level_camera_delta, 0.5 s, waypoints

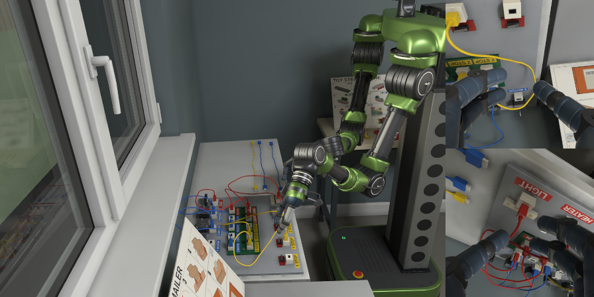R 198 771 1261, -54 84 3, 43 30 -85, 24, tips 0 -19 145, 12 26 147, -12 16 145. L 123 723 925, -41 91 -8, -15 -15 -98, 26, tips 0 22 146, 12 -21 147, -12 -21 147. Base. Camera 877, -3 44 90, 100 8 0

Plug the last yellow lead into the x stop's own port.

R476423580512485471502t500498500i500496500m500504501 L478494573483534474501t500500500i500500500m500499500 B500500500
